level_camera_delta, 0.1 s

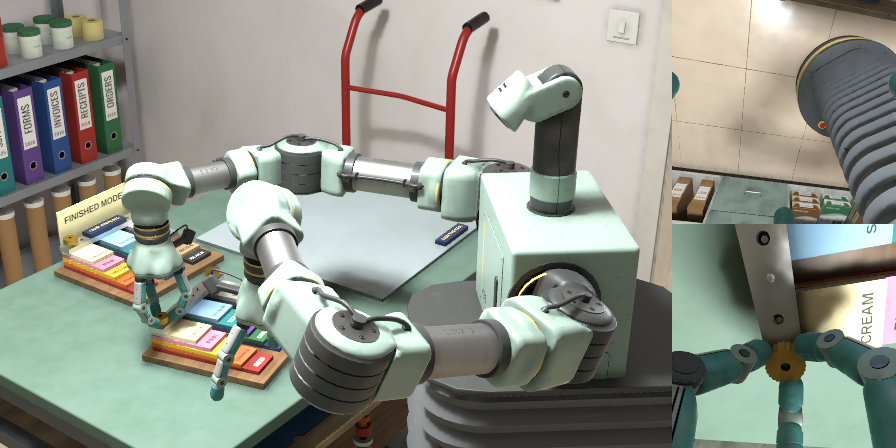R -317 917 1574, 0 100 0, 47 0 -88, 22, tips 0 -19 146, 19 5 146, -13 14 145. L -97 791 1200, 0 100 0, -3 0 100, 142, tips 0 82 147, 71 -41 147, -71 -41 147. Base. Camera 1840, -1 43 90, 100 1 0

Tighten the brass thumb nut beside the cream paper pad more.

R501499500500536500484t500515493i477498490m512481490 L501500500 B500500500
